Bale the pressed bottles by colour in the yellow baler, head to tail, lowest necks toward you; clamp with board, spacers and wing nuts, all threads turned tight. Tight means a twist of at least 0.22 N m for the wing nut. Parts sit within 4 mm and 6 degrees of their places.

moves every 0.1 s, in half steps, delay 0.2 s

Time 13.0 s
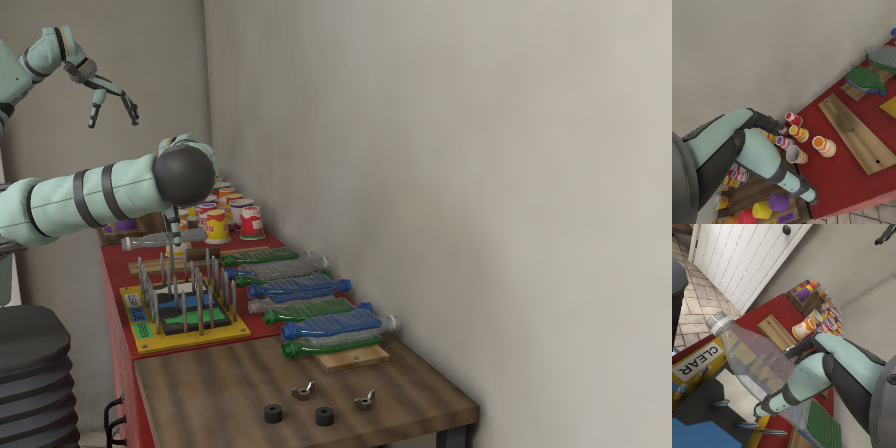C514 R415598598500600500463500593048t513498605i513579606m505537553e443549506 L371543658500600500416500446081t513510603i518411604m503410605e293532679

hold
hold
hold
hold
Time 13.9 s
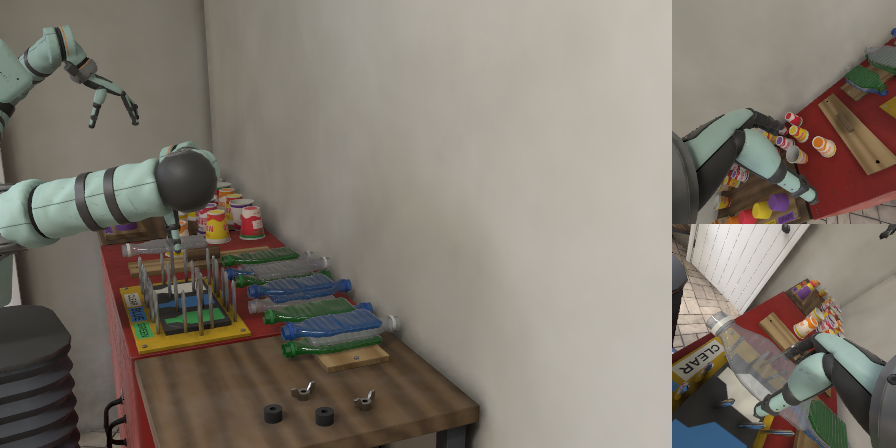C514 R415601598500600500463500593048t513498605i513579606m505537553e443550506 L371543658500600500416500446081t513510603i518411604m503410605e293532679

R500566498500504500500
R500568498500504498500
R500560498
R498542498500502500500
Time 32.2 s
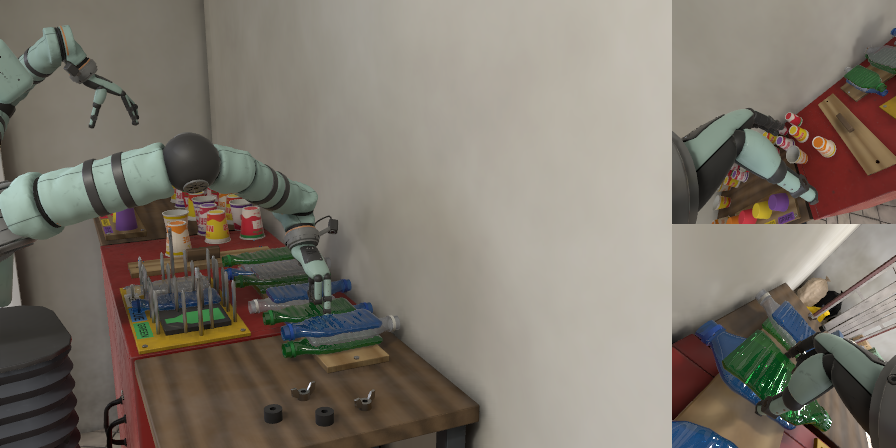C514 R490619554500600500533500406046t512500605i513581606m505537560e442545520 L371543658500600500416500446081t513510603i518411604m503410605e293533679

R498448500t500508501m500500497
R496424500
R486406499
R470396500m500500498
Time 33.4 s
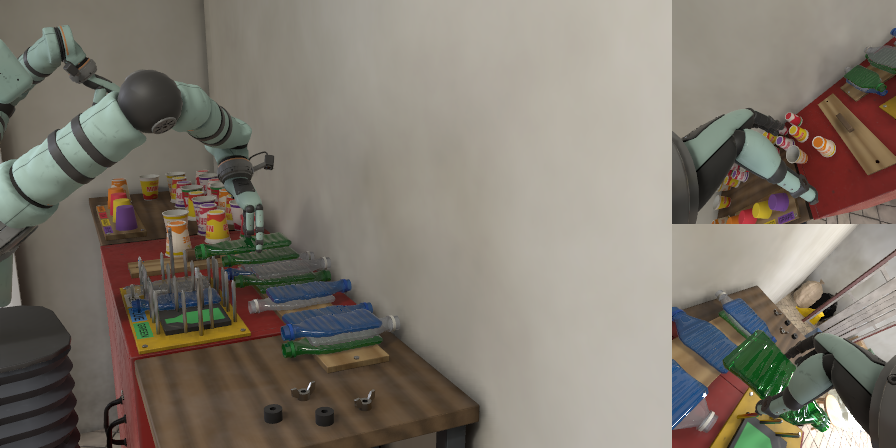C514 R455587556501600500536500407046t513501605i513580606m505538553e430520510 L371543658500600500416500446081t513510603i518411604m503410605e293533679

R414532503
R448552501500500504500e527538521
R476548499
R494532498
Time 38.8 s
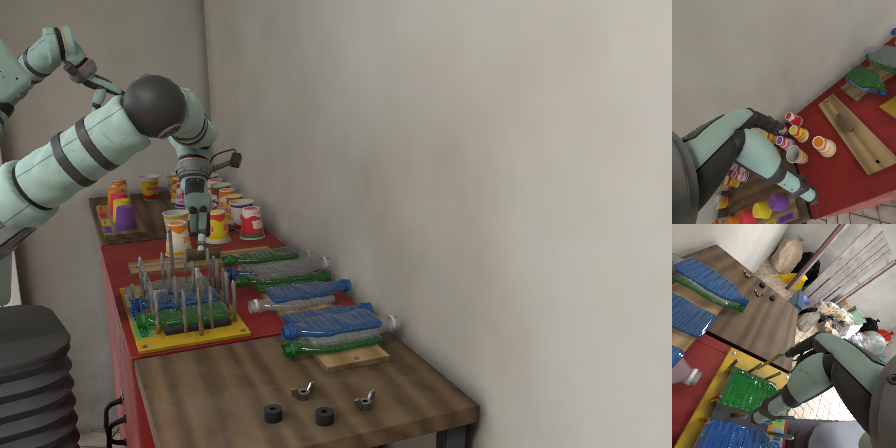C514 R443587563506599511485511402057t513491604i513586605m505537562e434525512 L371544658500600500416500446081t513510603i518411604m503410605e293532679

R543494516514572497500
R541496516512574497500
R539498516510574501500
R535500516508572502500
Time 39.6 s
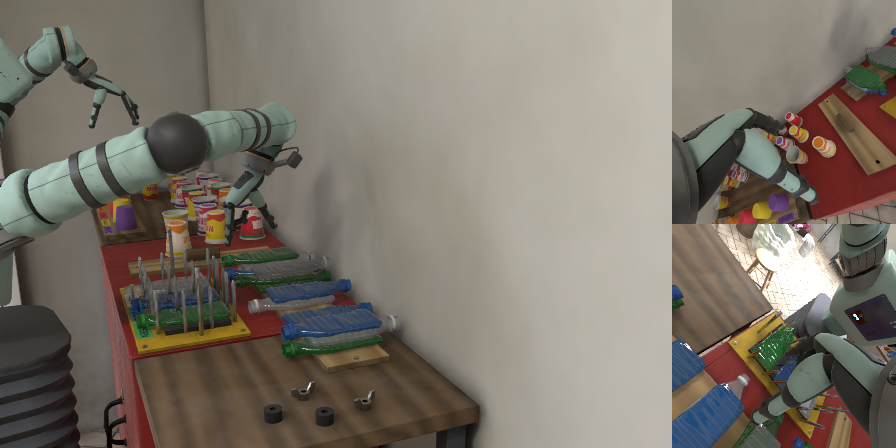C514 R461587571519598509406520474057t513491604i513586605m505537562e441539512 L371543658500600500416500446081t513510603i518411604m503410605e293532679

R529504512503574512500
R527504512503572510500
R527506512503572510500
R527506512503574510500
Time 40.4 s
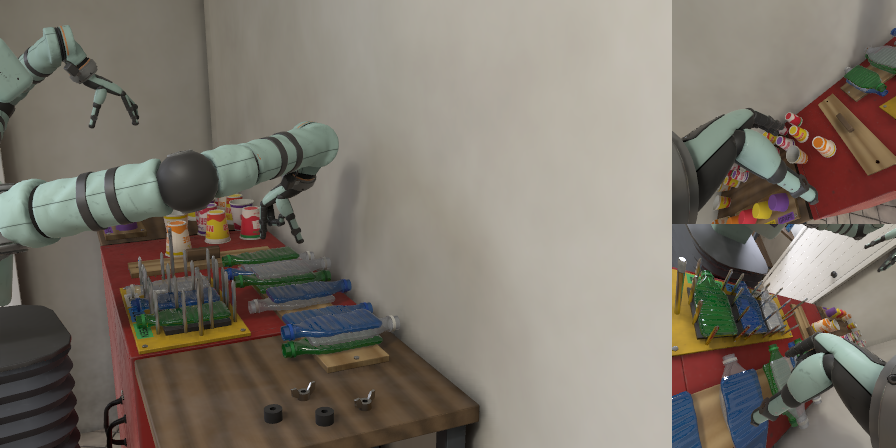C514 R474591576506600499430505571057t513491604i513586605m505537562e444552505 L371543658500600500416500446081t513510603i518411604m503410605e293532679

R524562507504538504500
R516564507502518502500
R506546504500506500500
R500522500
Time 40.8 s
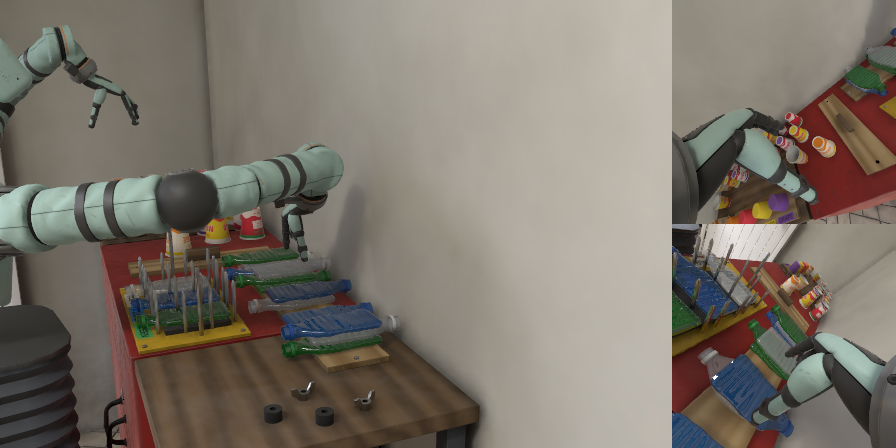C514 R480604579500600500462500593057t513491604i513586605m505537562e444559503 L371543658500600500416500446081t513510603i518411604m503410605e293532679

R498506498
hold
hold
hold
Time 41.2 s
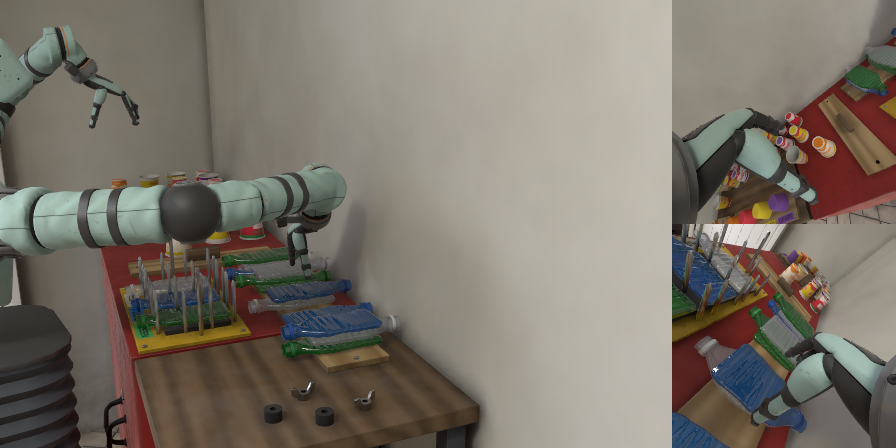C514 R480607579500600500463500593057t513491604i513586605m505537562e444561503 L371543658500600500416500446081t513510603i518411604m503410605e293532679

hold
hold
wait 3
R498506500500502500500
R498518500
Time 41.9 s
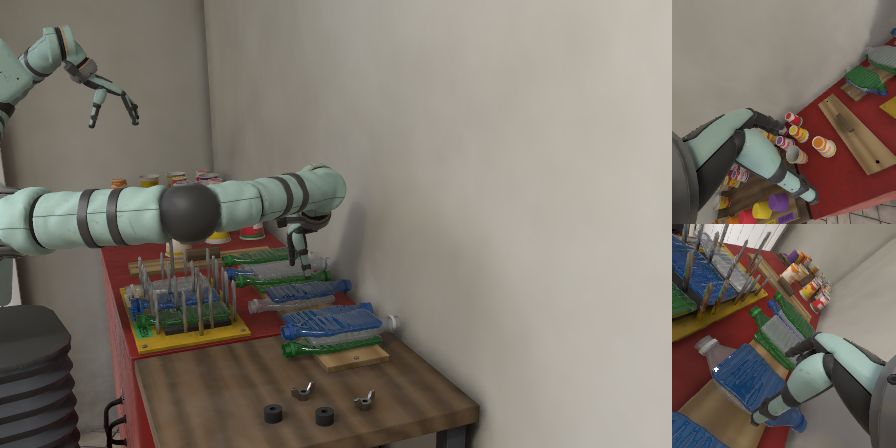C514 R480608579500600500463500593057t513491604i513586605m505537562e444561503 L371543658500600500416500446081t513510603i518411604m503410605e293532679

R498534500500502500500
R498544500500504500500
R496538500500504500500
R498522500
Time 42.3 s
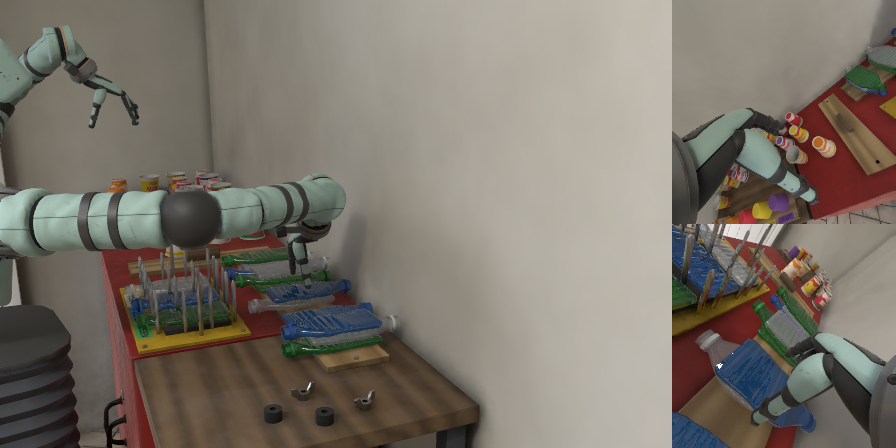C514 R480616579500600500465500594057t513491604i513586605m505537562e445564503 L371543658500600500416500446081t513510603i518411604m503410605e293532679

R498510498
hold
hold
R498496500
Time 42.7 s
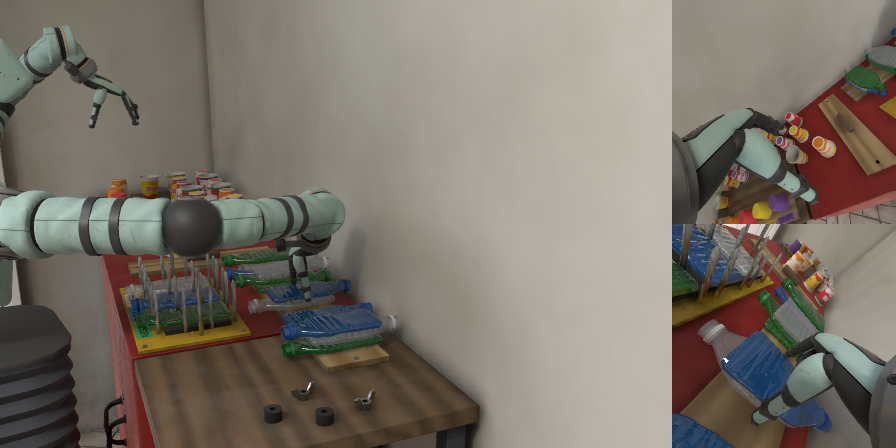C514 R480619579500600500466500594057t513491604i513586605m505537562e445566503 L371543658500600500416500446081t513510603i518411604m503410605e293532679

Rt500505501i500497501
Rt500507501i500495501
hold
Rt500504500i500497500
Rt500501500i500499500
Rt500505501i500495501m500500498
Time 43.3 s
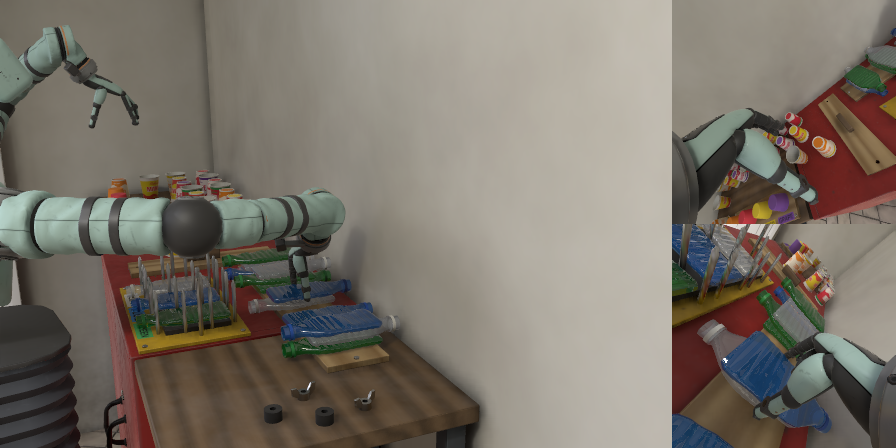C514 R480619579500600500466500594050t513497605i513582606m505537562e445566503 L371543658500600500416500446081t513510603i518411604m503410605e293532679

R498494498t500507502i500493502m500500497
R498486498t500508501
R498472500t500508501i500492501m500500497
R498448500m500500497
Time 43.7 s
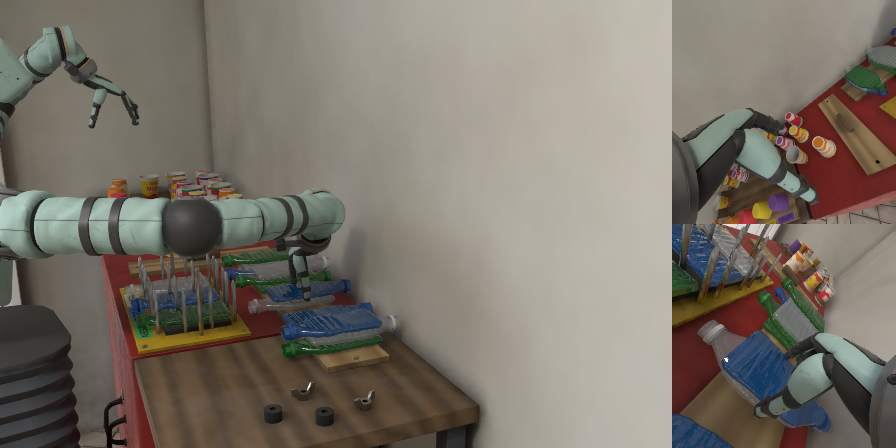C514 R480618579500600500466500594048t513498605i513581606m505537560e445566503 L371543658500600500416500446081t513510603i518411604m503410605e293532679

R494428498
R486408497m500500497
R472398498
R442408499
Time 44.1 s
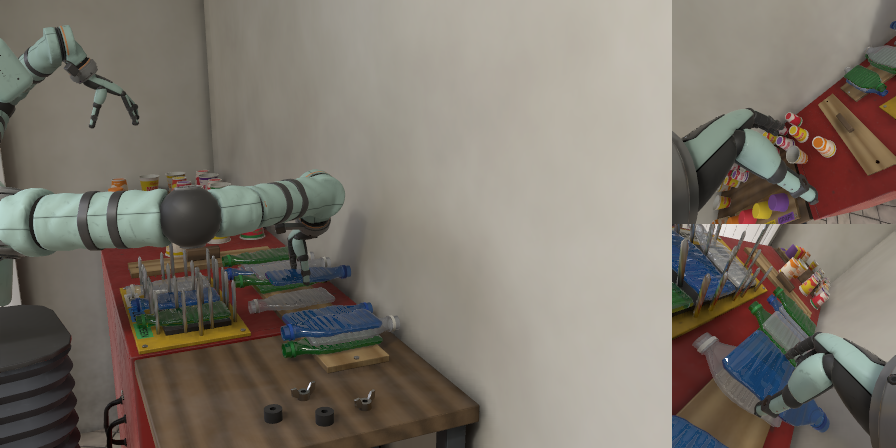C514 R479603579500600500466500594047t513499605i513579606m505537557e444558502 L371543658500600500416500446081t513510603i518411604m503410605e293532679

R414426497i500495501m500500498
R394456496
R382482496500498502500
R378494497500496502500i500494501m500501498
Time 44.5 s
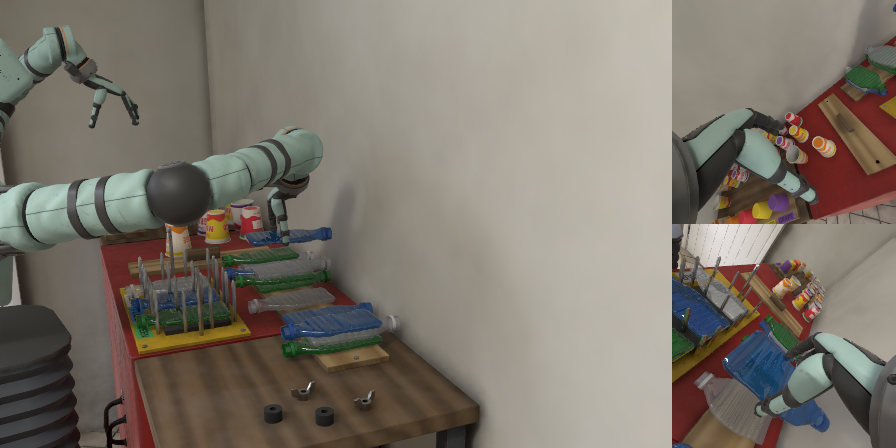C514 R462587579501600500466501594047t513499605i513580606m505537554e441550493 L371543658500600500416500446081t513510603i518411604m503410605e293532679

R378498497
R380504497
R386512498502498502500
R416532497
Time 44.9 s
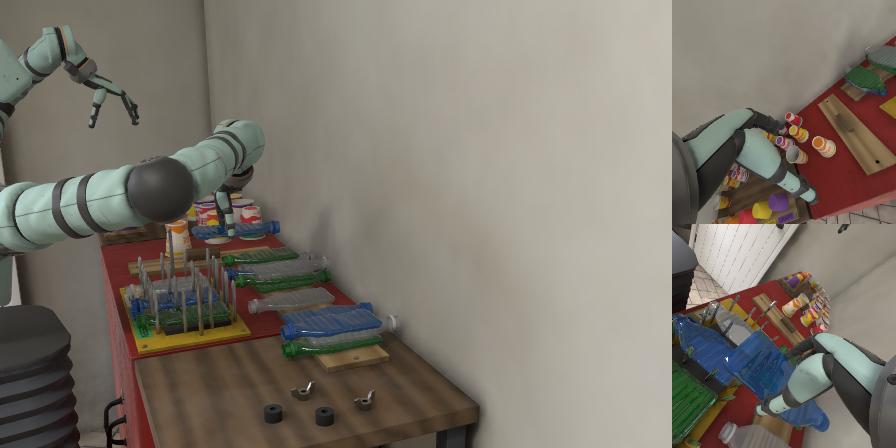C514 R436587579501600499465501594047t513499605i512580606m505538552e438548486 L371543658500600500416500446081t513510603i518411604m503410605e293532679

R452552497500498502500
R478548499
R492530500
R496512498
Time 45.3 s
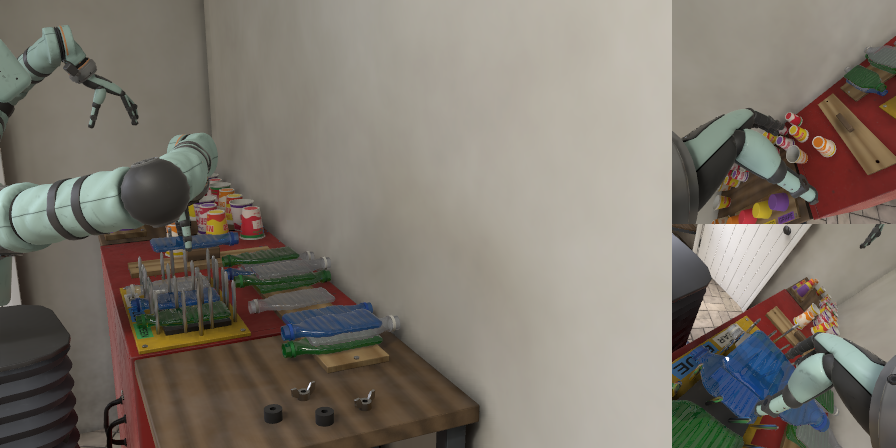C514 R424596578501600500464501593047t513499605i512580606m505538552e438551485 L371543658500600500416500446081t513510603i518411604m503410605e293532679

hold
R498498498
hold
hold
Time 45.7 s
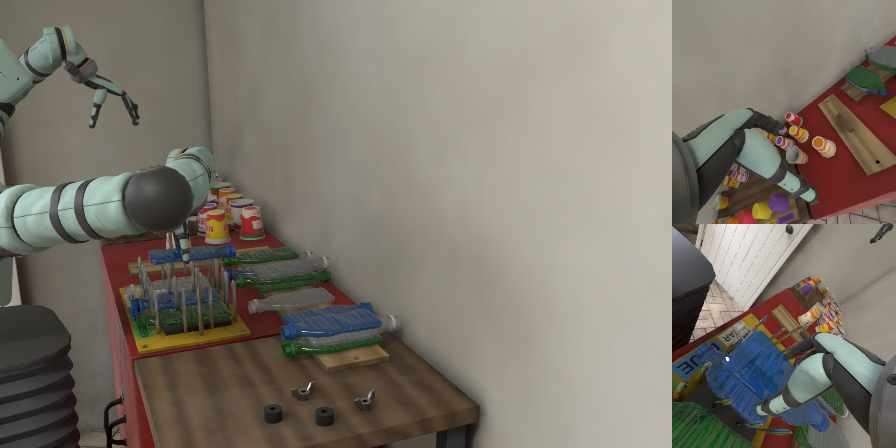C514 R424598578500600500463500593047t513499605i512580606m505538552e438552485 L371543658500600500416500446081t513510603i518411604m503410605e293532679

hold
hold
hold
R498506498
R498520498
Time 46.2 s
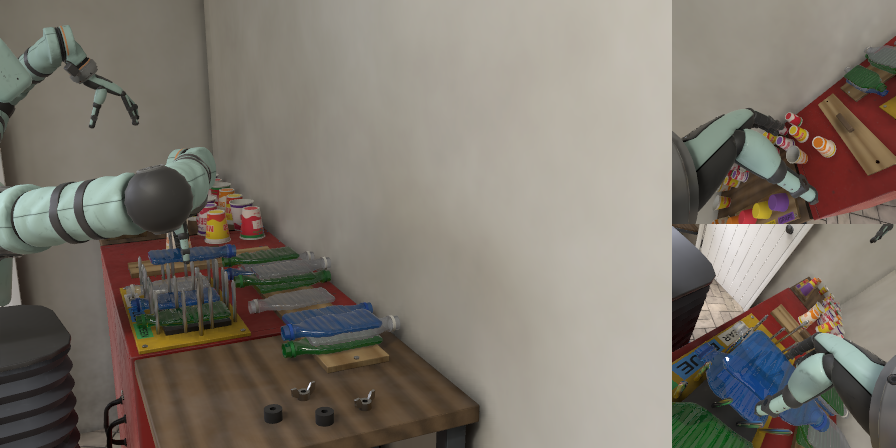C514 R424598578500600500463500593047t513499605i512580606m505538552e438552485 L371543658500600500416500446081t513510603i518411604m503410605e293532679

R498542498500498500500
R498558498
R500556498
R500548498
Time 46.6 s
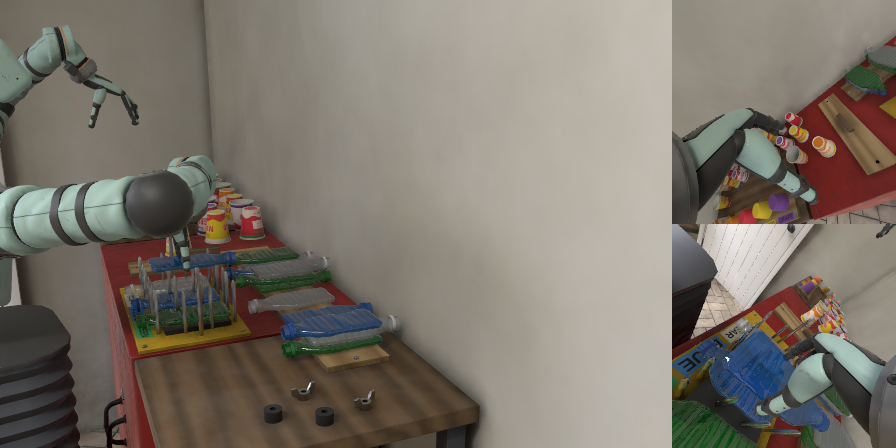C514 R424606578500600500463500593047t513499605i512580606m505538552e439556485 L371543658500600500416500446081t513510603i518411604m503410605e293532679

R498536498
R498522498
R498508500e502498502
R498500500
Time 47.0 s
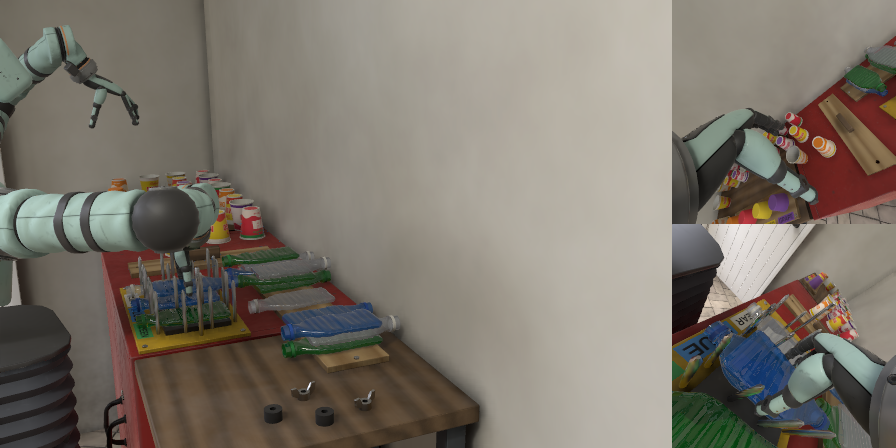C514 R424616578500600500463500593047t513499605i512580606m505538552e440560486 L371543658500600500416500446081t513510603i518411604m503410605e293532679

hold
R498498498
Rt500505500i500495500
Rt500502500i500498500
R498498500t500499500i500501500
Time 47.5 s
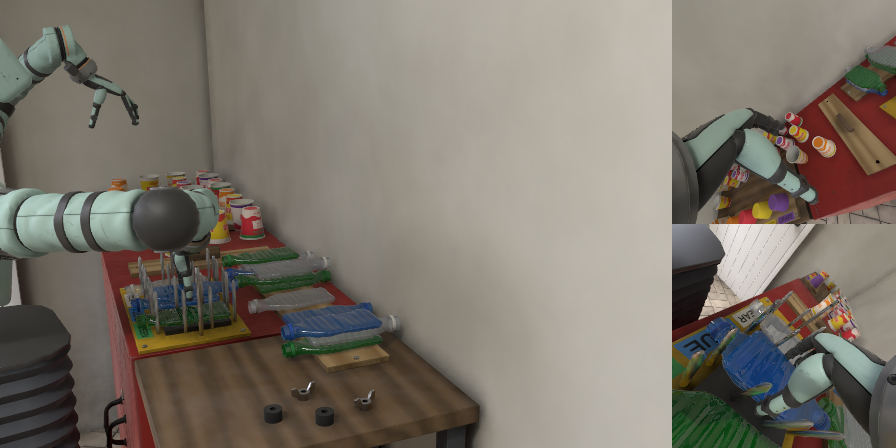C514 R424617578500600500463500593047t513499605i512580606m505538552e440559486 L371543658500600500416500446081t513510603i518411604m503410605e293532679

Rt500499500i500502500
R498498498t500498500i500502500
R498498498t500498500i500502500
Rt500494499i500504499m500500502
Rt500494499i500504499m500499505
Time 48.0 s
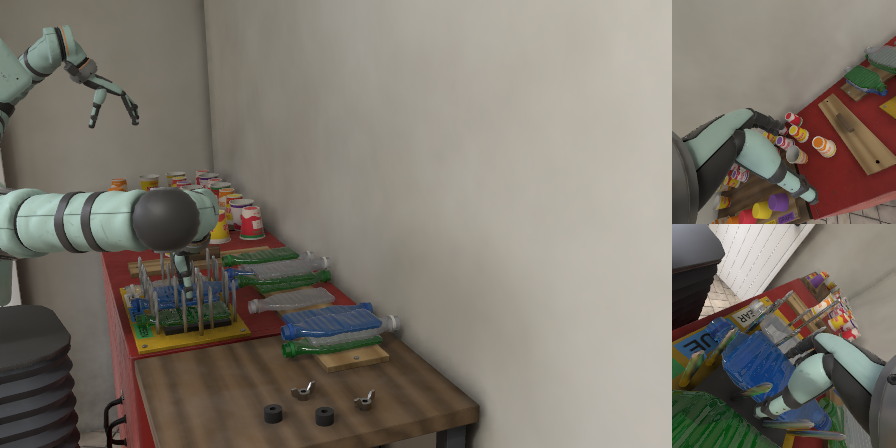C514 R424617578500600500463500593052t512497605i512583606m505538552e440559486 L371543658500600500416500446081t513510603i518411604m503410605e293532679

Rt500495499i500504499
Rm500500505
Rm500500505
R498496498
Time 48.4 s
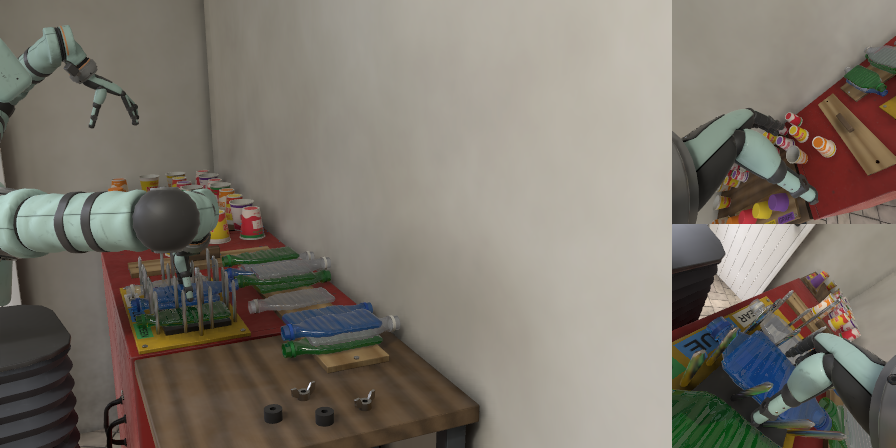C514 R424617578500600500463500593059t512491604i512587604m505537557e440559486 L371543658500600500416500446081t513510603i518411604m503410605e293532679

R498486498m500499503
R498472500
R498452500m500500501
R498430498
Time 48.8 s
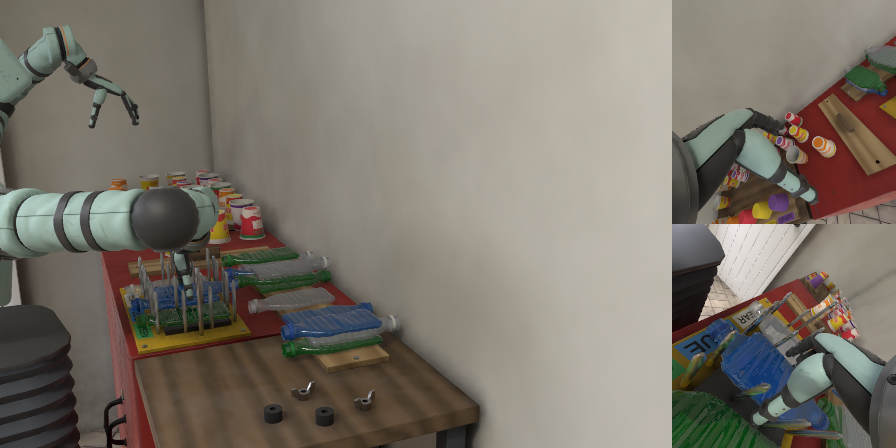C514 R424613578500600500463500593059t512490604i512587604m505536562e440558486 L371543658500600500416500446081t513510603i518411604m503410605e293532679

R502410500
R510404505
R537418522
R570442540
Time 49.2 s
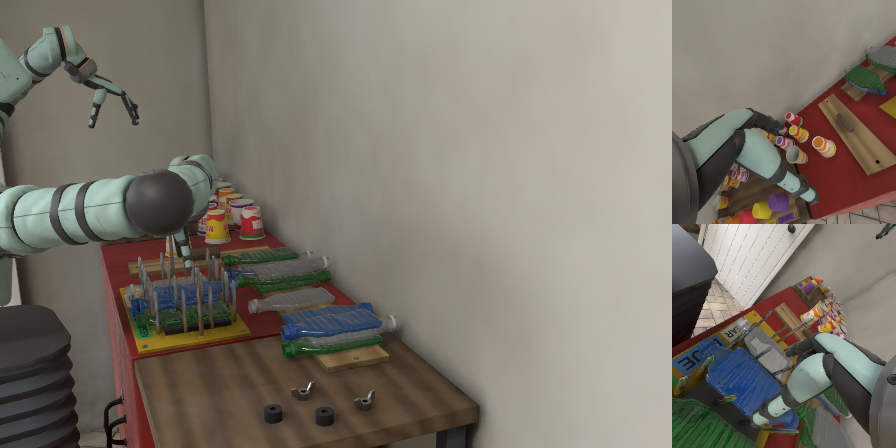C514 R426594579501600500463500593059t512490603i512587604m505537562e438551485 L371543658500600500416500446081t513510603i518411604m503410605e293532679

R591472551
R599494555
R601504558
R601506558
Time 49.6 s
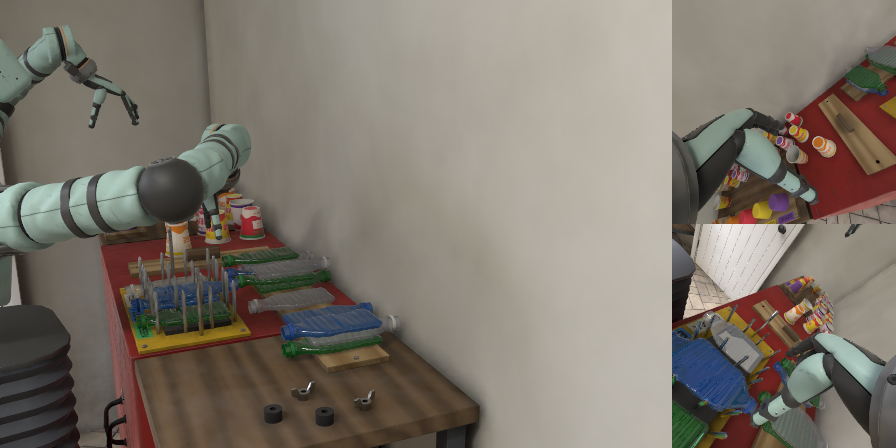C514 R447589591499600500462500593059t512490603i512587604m505537562e442551497 L371544658500600500416500446081t513510603i518411604m503410605e293532679

R597514553
R589526549
R564546536
R535558520
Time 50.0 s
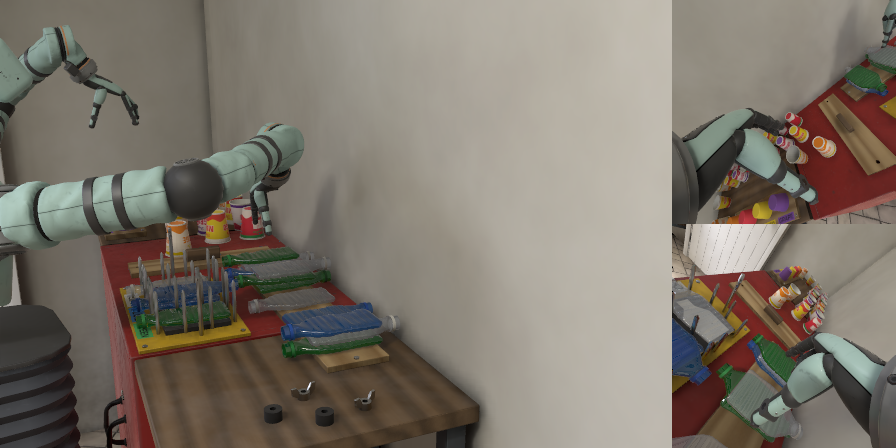C514 R465592601499600500462500593059t512490603i512587604m505537562e444555516 L371543658500600500416500446081t513510603i518411604m503410605e293532678

R516550505
R504532498500502498500 L498496496
hold
R498502498
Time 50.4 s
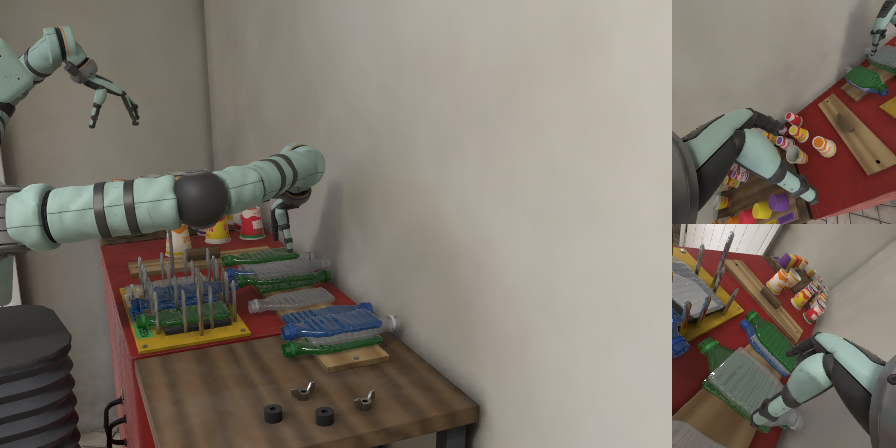C514 R470603604500600500463500593059t512490603i512587604m505537562e445560521 L371543658500600500416500446081t513510603i518411604m503410605e293532678

hold
hold
hold
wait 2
R498506496
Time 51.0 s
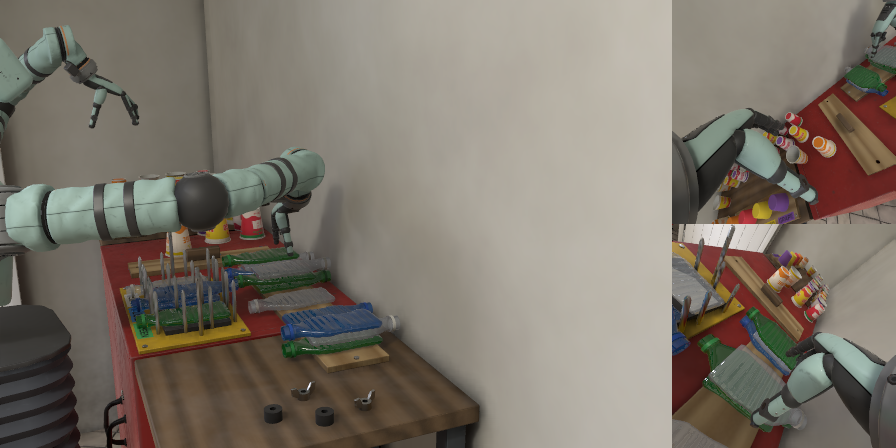C514 R470604604500600500463500593059t512490603i512587604m505537562e445560521 L371543658500600500416500446081t513510603i518411604m503410605e293532679

R498520498
R498536498
R498544498502498500500
R498538496
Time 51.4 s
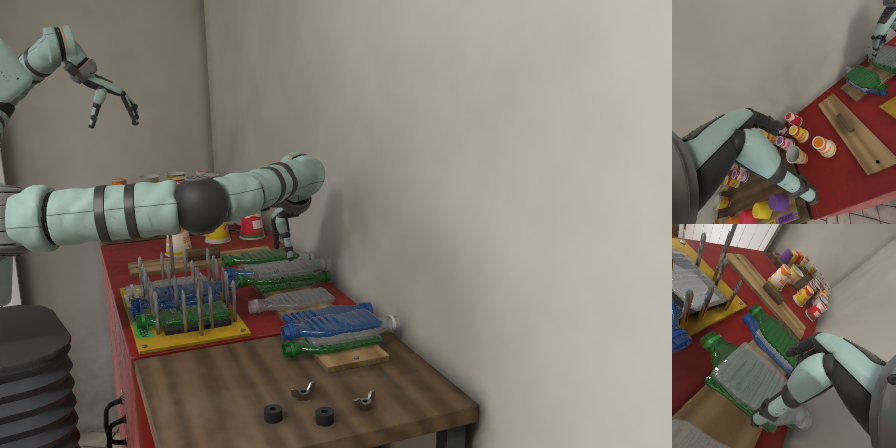C514 R470608604500600500463500593059t512490603i512587604m505537562e445563521 L371543658500600500416500446081t513510603i518411604m503410605e293532679

R498524496
R498510498
hold
hold
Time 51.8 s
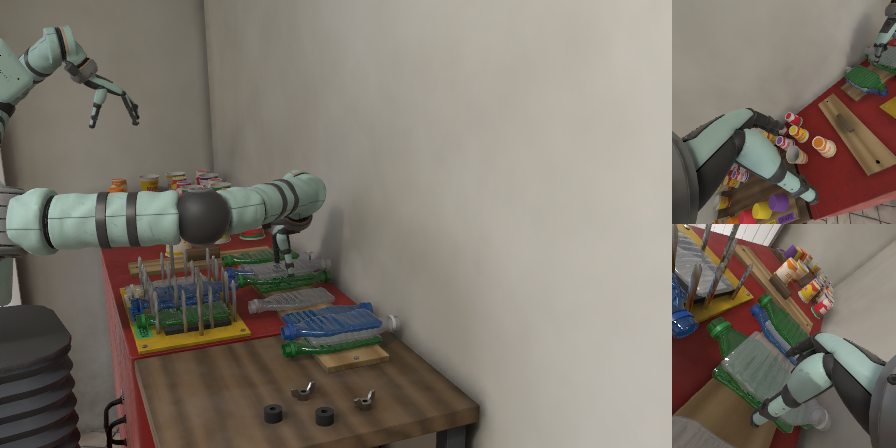C514 R470615604500600500462500593059t512490603i512587604m505537562e445567521 L371543658500600500416500446081t513510603i518411604m503410605e293532678

hold
Rt500508501i500495501
hold
Ri500495501
Rt500501501i500501500
Rt500506501i500499500m500500499
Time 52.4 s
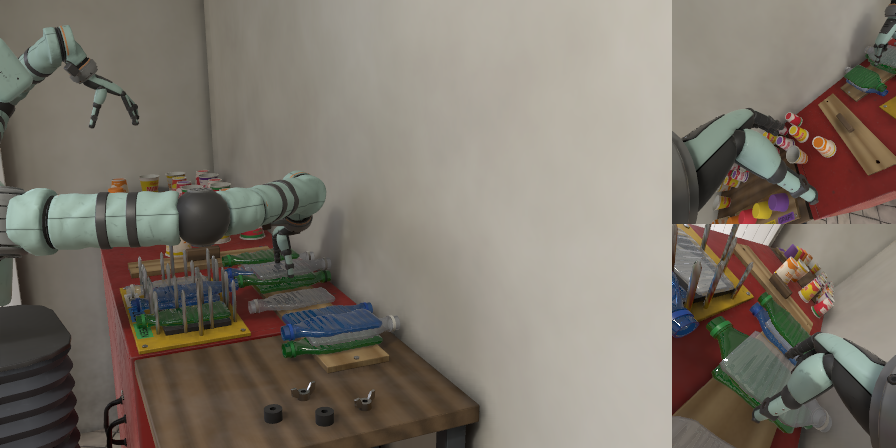C514 R470615604500600500462500593051t513496604i512582606m505537562e445567521 L371543658500600500416500446081t513510603i518411604m503410605e293532678

Rt500510502i500496501m500500497
R498490498
R498478498t500506501i500493502m500500497
R496456498m500500497
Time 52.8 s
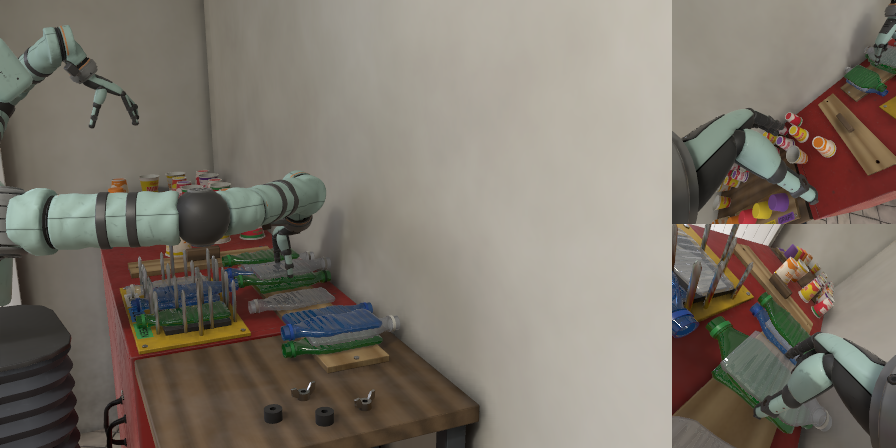C514 R471614604500600500462500593048t512499605i512582606m505537560e445566521 L371543658500600500416500446081t513510603i518411604m503410605e293532679

R494430498
R480410495m500500497
R454398494
R424412490
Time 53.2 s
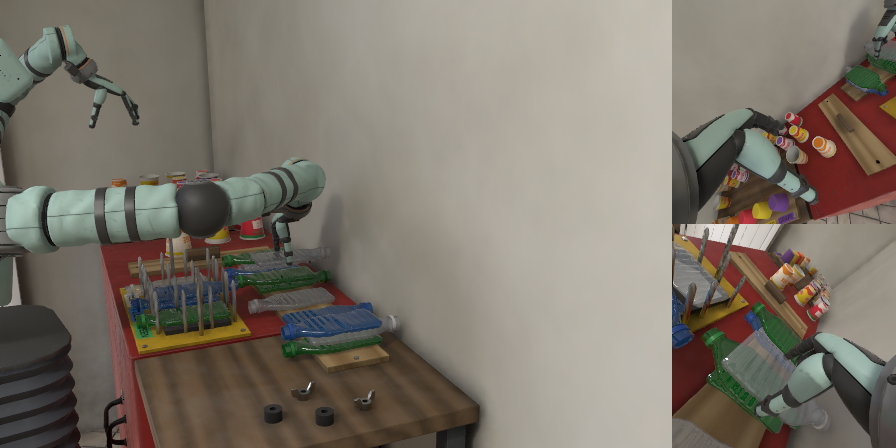C514 R469601604500600500462500593048t513498605i512580606m505537557e445559519 L371543658500600500416500446081t513510603i518411604m503410605e293532678

R397444486i500495501m500500498
R379470485e494472456
R373488485e496482466
R371498485500500502500m500501498e495486474
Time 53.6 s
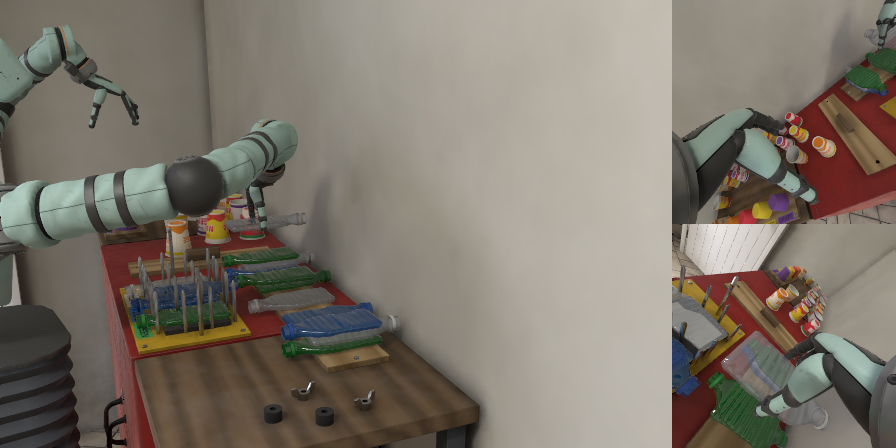C514 R451588602501600500462500593048t512498605i512580606m505537555e444550510 L371543658500600500416500446081t513510603i518411604m503410605e293532679

R371502485e497490486
R389514486500500502500
R422544490
R456552494
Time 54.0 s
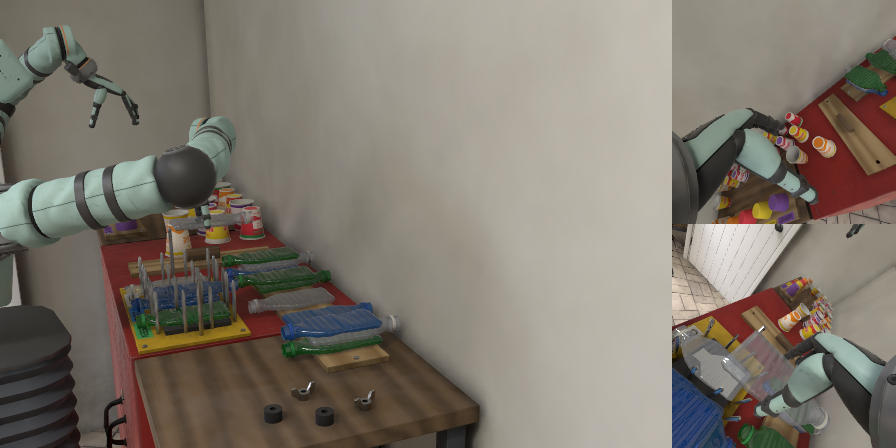C514 R424588599501600500463500593048t512498605i512581606m505538553e443548506 L371544658500600500416500446081t513510603i518411604m503410605e293533679

R482542497500500502500
R494524498
R498508498
hold
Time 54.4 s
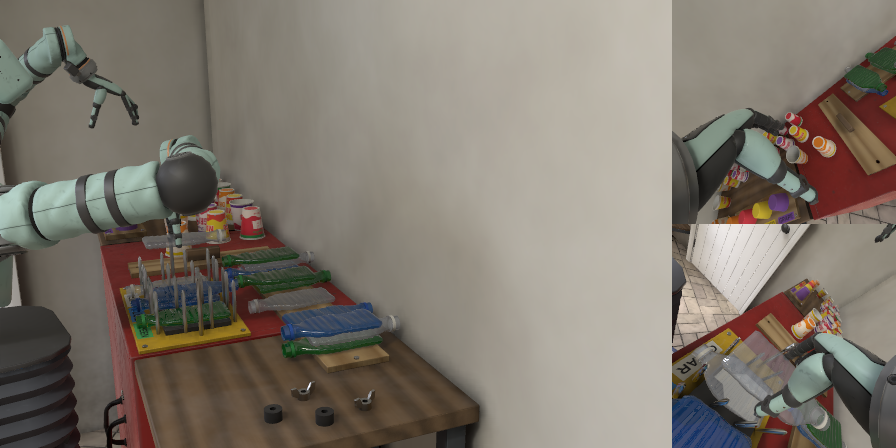C514 R416598598500600500463500593048t512498605i512581606m505538552e444552507 L371543658500600500416500446081t513510603i518411604m503410605e293533679

hold
hold
hold
hold
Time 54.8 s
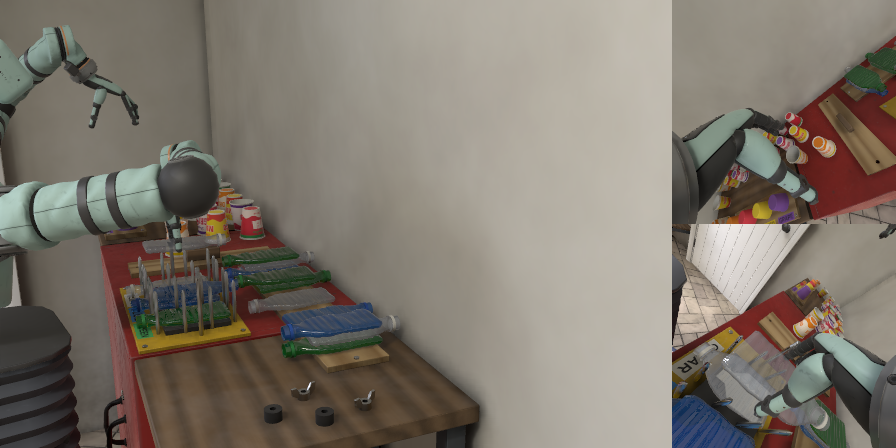C514 R416599598500600500463500593048t512498605i512581606m505538552e444552507 L371543658500600500416500446081t513510603i518411604m503410605e293533679

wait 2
R498508498
R498522498
R498540500
R498556500
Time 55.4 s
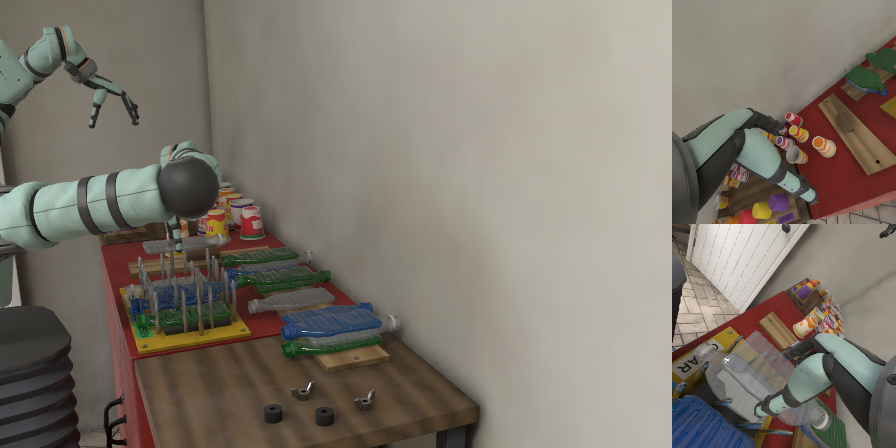C514 R416600598500600500463500593048t512498605i512581606m505538552e444553507 L371543658500600500416500446081t513510603i518411604m503410605e293533679

R498558498
R498550498
R498534498
R498522496
